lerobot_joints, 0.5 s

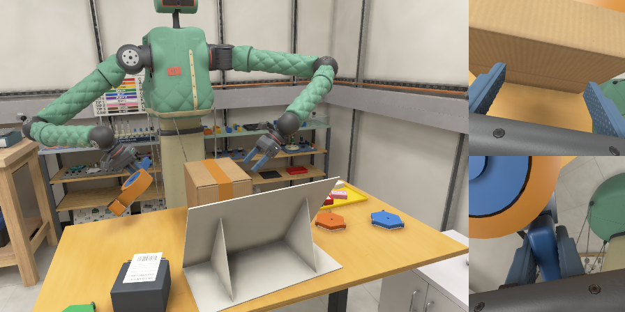R joints 9 58 -27 124 81 -70 64, 548 -258 150, 1 58 -81, -43 -73 -53, 22. L joints 80 52 -105 103 124 -39 -67, 733 138 200, -3 -73 -68, -100 3 0, 88. Torso joints 829. Base. Camera 1733 -238 570, -91 29 -30, 31 95 -3
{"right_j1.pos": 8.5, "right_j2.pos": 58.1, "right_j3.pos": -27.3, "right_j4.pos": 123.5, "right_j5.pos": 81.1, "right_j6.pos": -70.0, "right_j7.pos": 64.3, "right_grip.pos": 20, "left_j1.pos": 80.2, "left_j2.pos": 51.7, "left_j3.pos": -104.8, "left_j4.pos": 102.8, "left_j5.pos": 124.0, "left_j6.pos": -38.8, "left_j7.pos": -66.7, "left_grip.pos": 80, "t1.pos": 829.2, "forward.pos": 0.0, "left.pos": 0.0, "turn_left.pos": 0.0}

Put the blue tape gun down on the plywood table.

{"right_j1.pos": 22.2, "right_j2.pos": 55.8, "right_j3.pos": -37.6, "right_j4.pos": 108.6, "right_j5.pos": 69.0, "right_j6.pos": -80.3, "right_j7.pos": 30.4, "right_grip.pos": 0, "left_j1.pos": 59.0, "left_j2.pos": 50.7, "left_j3.pos": -86.7, "left_j4.pos": 93.9, "left_j5.pos": 147.1, "left_j6.pos": -42.2, "left_j7.pos": -95.8, "left_grip.pos": 80, "t1.pos": 828.9, "forward.pos": 0.1, "left.pos": 0.0, "turn_left.pos": 0.0}
